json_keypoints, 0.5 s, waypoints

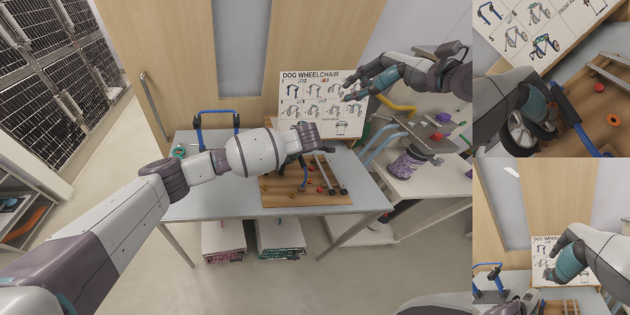R 609 -368 1293, 39 54 -75, 92 -27 28, 17, tips 21 32 153, 23 84 155, 9 54 93. L 650 -263 952, 2 8 -100, -99 14 -1, 4, tips 21 -42 153, 24 -76 155, 9 -55 80. Head -3 47. Camera 125 -4 1536, 68 -3 -73, -5 -100 0
{"right": {"points": [562.7, -432.3, 1383.3, 592.1, -363.0, 1288.1, 625.8, -373.1, 1298.2], "thumb": [21.0, 31.9, 153.2], "index": [23.0, 83.7, 154.7], "middle": [8.6, 54.3, 93.2]}, "left": {"points": [647.1, -273.2, 1072.0, 637.7, -261.6, 952.4, 661.3, -264.8, 952.6], "thumb": [21.1, -41.6, 152.7], "index": [24.3, -76.4, 155.0], "middle": [8.9, -55.3, 79.6]}, "head": [-0.051, 0.820]}

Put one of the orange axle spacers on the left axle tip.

{"right": {"points": [562.6, -431.2, 1379.3, 591.4, -362.7, 1283.3, 625.3, -372.7, 1293.4], "thumb": [20.8, 32.7, 153.5], "index": [22.3, 83.4, 154.6], "middle": [8.6, 54.2, 93.2]}, "left": {"points": [643.1, -269.3, 1126.1, 634.7, -261.7, 1006.2, 654.5, -264.5, 1006.3], "thumb": [25.0, -56.6, 148.7], "index": [26.4, -61.1, 150.1], "middle": [8.9, -56.3, 78.6]}}
